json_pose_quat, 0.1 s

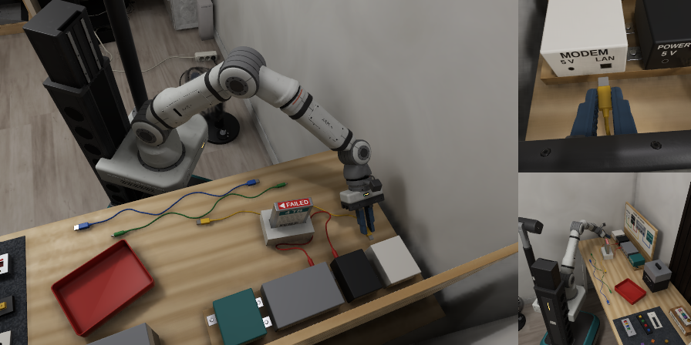R 768 -143 57, 45 -62 -65, -81 -59 0, 14. Base. Camera 499 -635 940, -7 55 -84, 96 26 9
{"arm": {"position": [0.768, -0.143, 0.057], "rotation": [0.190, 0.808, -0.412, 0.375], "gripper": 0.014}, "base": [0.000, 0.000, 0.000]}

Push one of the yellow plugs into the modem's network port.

{"arm": {"position": [0.770, -0.149, 0.054], "rotation": [0.191, 0.807, -0.416, 0.374], "gripper": 0.000}}
